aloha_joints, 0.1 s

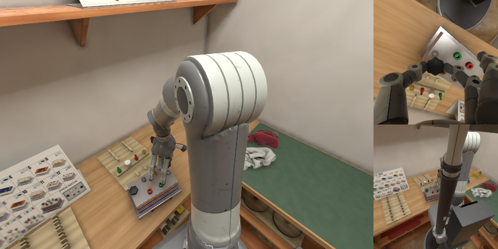R joints 31 8 21 129 -17 52 -145, 441 -71 1071, -1 1 -100, -56 83 2, 31, tips 0 -29 175, 30 94 176, 0 25 177, -30 96 176. Torso joints 842. Base. Head -35 41. Camera 10 108 1719, 62 -43 -66, -57 -82 0
[0.549, 0.141, 0.375, 2.249, -0.293, 0.899, -2.539, 0.20, 0.000, -0.029, 0.175, 0.030, 0.094, 0.176, 0.000, 0.025, 0.177, -0.030, 0.096, 0.176, 0.842, 0.000, 0.000, 0.000, -0.604, 0.720]

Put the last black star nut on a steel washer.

[0.550, 0.144, 0.375, 2.248, -0.292, 0.897, -2.543, 0.11, 0.000, -0.009, 0.168, 0.030, 0.094, 0.176, 0.000, -0.005, 0.165, -0.030, 0.096, 0.176, 0.842, 0.000, 0.000, 0.000, -0.603, 0.720]
